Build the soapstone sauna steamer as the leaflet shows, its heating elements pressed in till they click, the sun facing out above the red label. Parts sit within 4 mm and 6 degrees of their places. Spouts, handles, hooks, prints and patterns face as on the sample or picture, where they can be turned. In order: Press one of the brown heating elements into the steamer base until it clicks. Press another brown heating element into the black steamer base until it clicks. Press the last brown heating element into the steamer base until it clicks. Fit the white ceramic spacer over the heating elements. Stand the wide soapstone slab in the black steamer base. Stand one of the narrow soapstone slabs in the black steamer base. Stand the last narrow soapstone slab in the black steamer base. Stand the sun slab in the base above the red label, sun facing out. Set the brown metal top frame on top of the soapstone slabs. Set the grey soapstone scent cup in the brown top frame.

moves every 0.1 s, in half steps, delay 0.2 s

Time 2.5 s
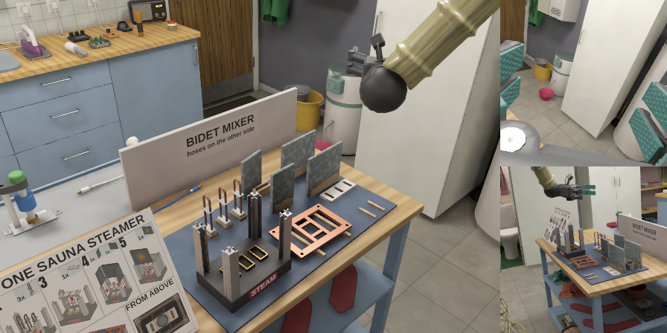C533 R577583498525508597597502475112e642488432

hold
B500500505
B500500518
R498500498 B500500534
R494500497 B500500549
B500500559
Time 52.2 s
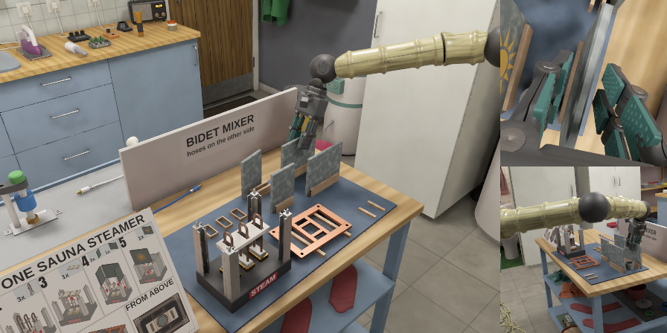C533 R536663542469591471433500574031e667585529

hold
hold
R500484500
R500468500
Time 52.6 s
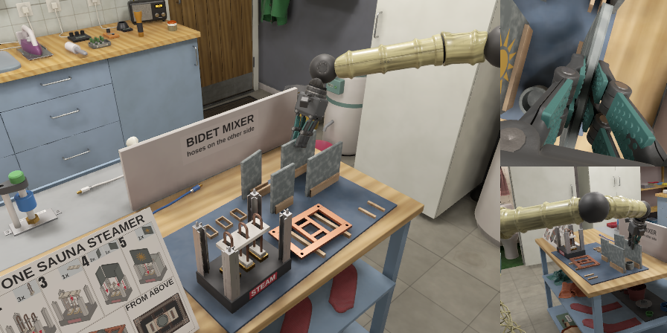C533 R536663542469591471433501574009e667585529

R498448498
R499432492
R492428477
R482428462
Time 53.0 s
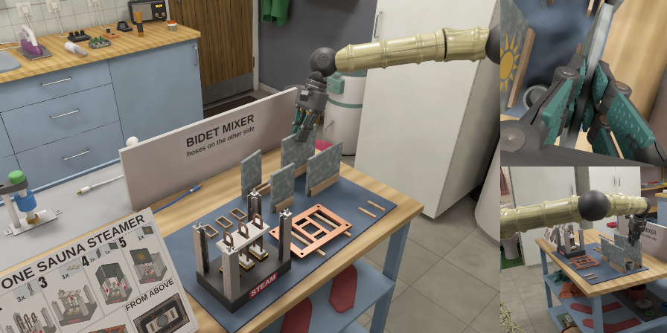C533 R536657542469591471433501574009e668583529

R472430441
R465430426
R464434418
R462438416
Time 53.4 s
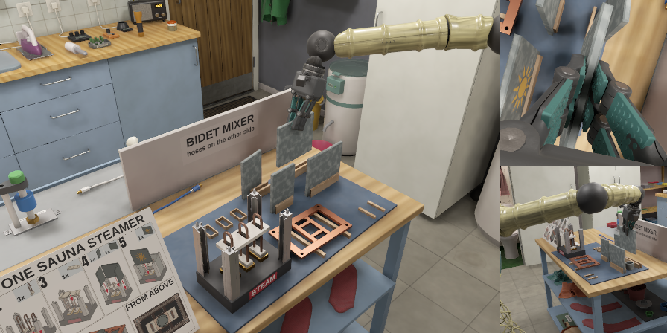C533 R531642532469591471433501574009e667576528

R460442416
R459446413
R459448411
R459452409
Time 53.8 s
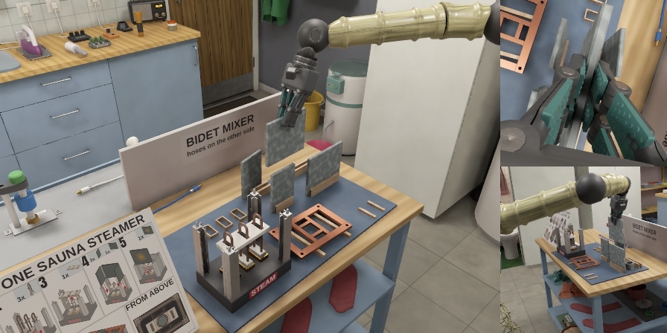C533 R523631516469591471433501574009e660568525

R459454411
R459454411
R459458409
R457458407
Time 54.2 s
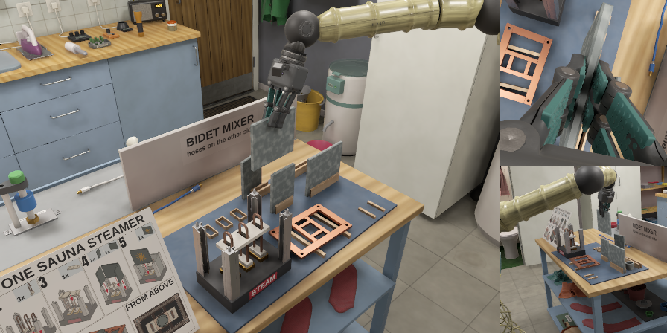C533 R512621495469591471433501574009e651561522

R457462407
R457464407500498502500
R457468407
R457472405e440464460
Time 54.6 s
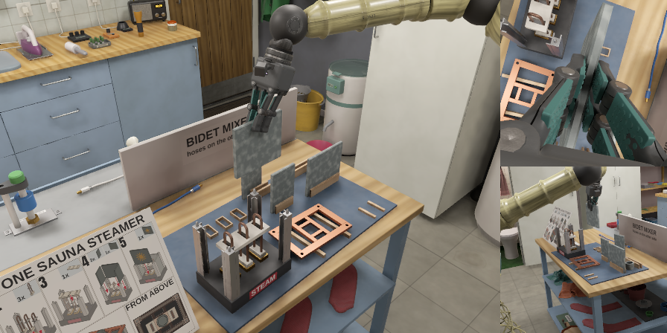C533 R502613474469591471432501574009e639553516

R457478405
R457482407
R464496420
R470508437
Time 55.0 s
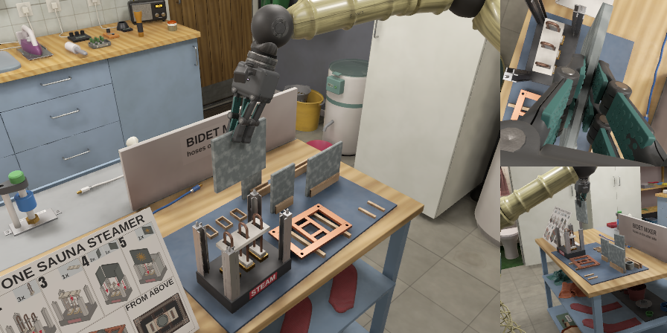C533 R492609454469590471432500573009e625547508

R482516460
R492520481
R499512494
hold
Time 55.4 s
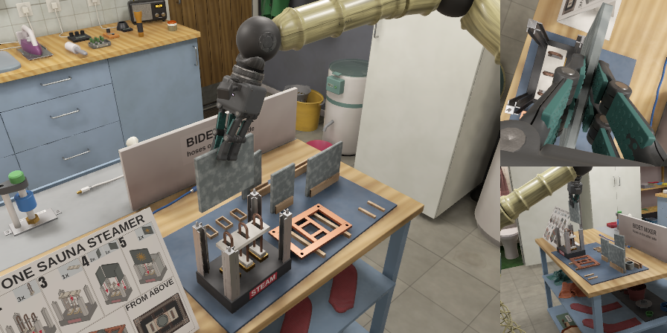C533 R486612441469590471432500573009e615545502

hold
hold
hold
hold
R504496502
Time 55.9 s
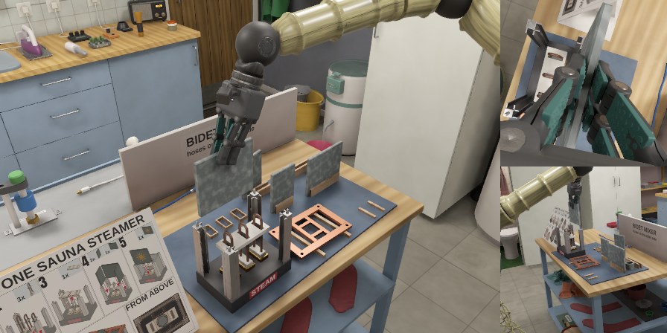C533 R485613441469590471432500573009e614546502

hold
R504494500
hold
hold
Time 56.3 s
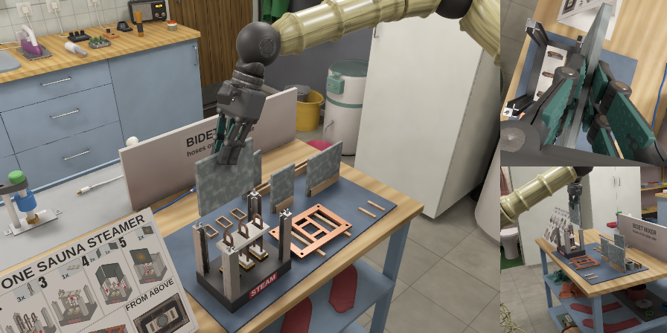C533 R486613441469590471432500573009e614546502

hold
R498508500
R498520500500500498500
R498520500
R500514502
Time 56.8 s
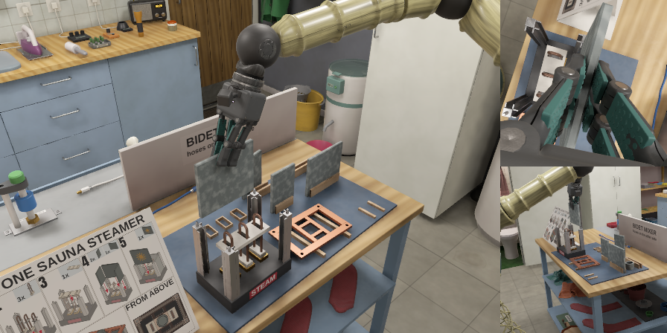C533 R486615441469590471432500573009e614546503

R502510500
R502512500
R502520500
R502526500
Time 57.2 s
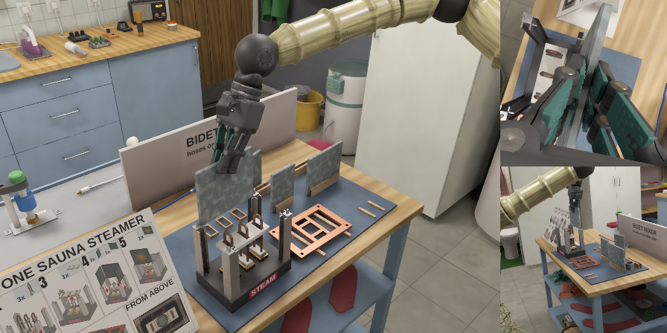C533 R485620441470591471432501573009e613548503

R502530500
R502532500
R502536500
R502540500
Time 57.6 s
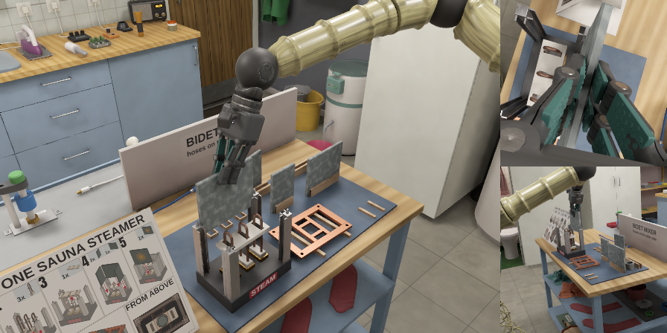C533 R485627441470591471432501573009e612551504

R502552500e488518501
R502564500e484522500
R502564500e486526503
R502558500e486526503
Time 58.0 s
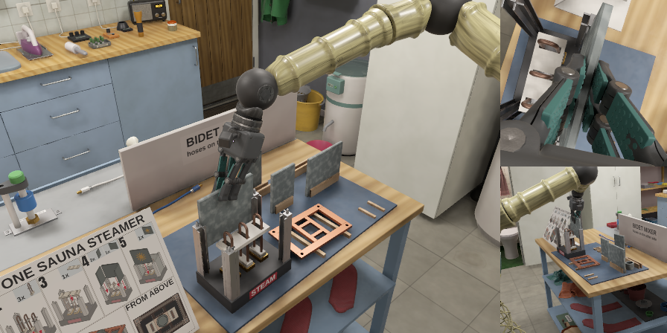C533 R485639441469591471432501573009e610555505

R502540500e490518501
R502524500e494508499
R502514500
R502508500
